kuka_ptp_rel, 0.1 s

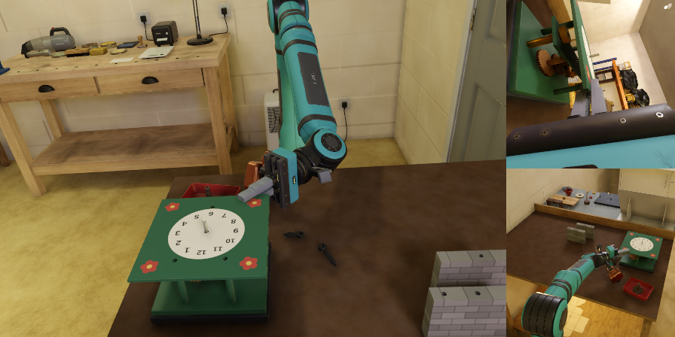R joints -14 -4 121 -111 56 -146, 740 -10 1021, 80 -61 0, 0 0 100, 4. Base. Camera 1335 164 1453, -83 -21 -51, -19 98 -10

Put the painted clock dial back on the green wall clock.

PTP_REL {A1 0.00, A2 0.02, A3 0.05, A4 -0.04, A5 0.02, A6 0.08}
GRIP(0.4)
